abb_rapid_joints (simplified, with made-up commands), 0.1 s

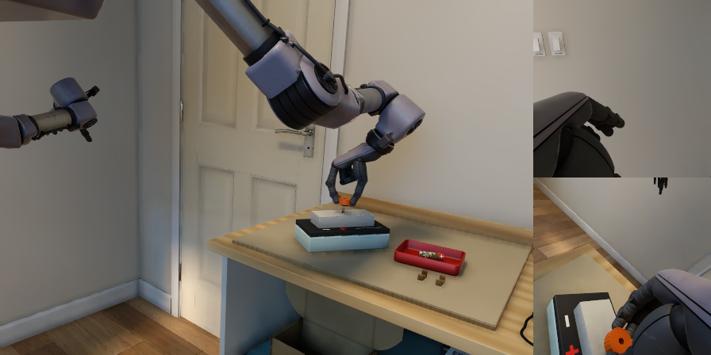R joints 24 36 67 70 -97 -91, 469 -452 922, -1 0 -100, 15 99 0, 21, tips 15 30 124, 22 66 125, 5 65 125, -12 42 56, -28 40 51. L joints 1 3 98 -48 -64 103, 517 407 1005, 61 15 -78, -8 -97 -25, 96, tips 15 12 123, 26 -105 124, 5 -106 125, -16 -106 122, -40 -102 103. Torso joints 655. Base. Camera -479 -624 1151, 91 36 -20, 37 -93 5
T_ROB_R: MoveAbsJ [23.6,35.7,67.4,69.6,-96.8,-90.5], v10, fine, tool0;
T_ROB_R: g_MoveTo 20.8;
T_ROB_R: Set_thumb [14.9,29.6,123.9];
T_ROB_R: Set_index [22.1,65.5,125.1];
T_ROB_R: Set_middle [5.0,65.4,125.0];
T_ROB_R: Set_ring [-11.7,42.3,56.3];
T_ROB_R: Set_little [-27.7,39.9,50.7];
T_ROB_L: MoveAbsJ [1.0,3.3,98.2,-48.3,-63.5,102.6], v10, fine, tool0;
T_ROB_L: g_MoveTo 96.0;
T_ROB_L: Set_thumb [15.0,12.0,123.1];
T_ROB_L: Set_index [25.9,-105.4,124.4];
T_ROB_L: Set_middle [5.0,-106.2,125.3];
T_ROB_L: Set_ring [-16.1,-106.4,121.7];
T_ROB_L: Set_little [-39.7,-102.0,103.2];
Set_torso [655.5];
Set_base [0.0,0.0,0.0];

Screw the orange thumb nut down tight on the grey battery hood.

T_ROB_R: MoveAbsJ [24.9,34.5,66.2,68.1,-97.0,-90.9], v100, fine, tool0;
T_ROB_R: g_MoveTo 6.3;
T_ROB_R: Set_thumb [16.9,46.6,118.8];
T_ROB_R: Set_index [21.2,55.9,122.3];
T_ROB_R: Set_middle [5.0,56.9,121.9];
T_ROB_R: Set_ring [-11.6,42.3,56.2];
T_ROB_R: Set_little [-27.5,40.0,50.5];
T_ROB_L: MoveAbsJ [0.9,3.3,98.3,-48.2,-63.5,102.5], v10, fine, tool0;
Set_base [0.0,0.1,0.0];
